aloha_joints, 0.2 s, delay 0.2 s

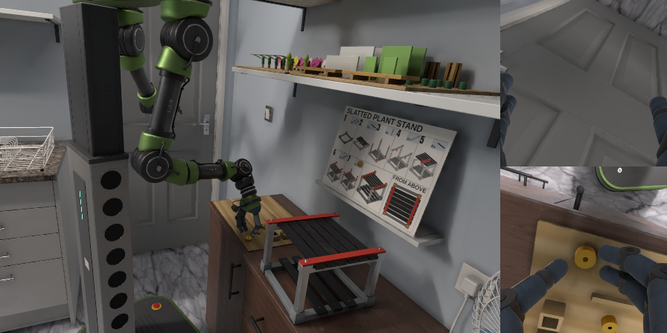R joints 5 -23 106 -40 -81 -92, 311 -311 855, 0 0 -100, -4 100 0, 29, tips 0 -24 146, 12 23 147, -12 22 147. L joints 41 37 76 -30 -113 -46, 532 686 1110, 33 34 -88, -94 6 -33, 126, tips 0 75 145, 12 -74 147, -12 -74 147. Torso joints 771. Base. Camera -440 -1066 1471, 66 68 -32, 73 -67 8
[0.715, 0.638, 1.326, -0.522, -1.981, -0.799, 1.00, 0.000, 0.075, 0.145, 0.012, -0.074, 0.147, -0.012, -0.074, 0.147, 0.088, -0.394, 1.858, -0.703, -1.405, -1.601, 0.23, 0.000, -0.024, 0.146, 0.012, 0.023, 0.147, -0.012, 0.022, 0.147, 0.771, 0.000, 0.000, 0.000]

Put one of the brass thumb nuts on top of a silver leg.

[0.714, 0.638, 1.326, -0.522, -1.981, -0.799, 1.00, 0.000, 0.075, 0.145, 0.012, -0.074, 0.147, -0.012, -0.074, 0.147, 0.086, -0.368, 1.800, -0.707, -1.383, -1.578, 0.23, 0.000, -0.024, 0.146, 0.012, 0.023, 0.146, -0.012, 0.022, 0.147, 0.771, 0.000, 0.000, 0.000]
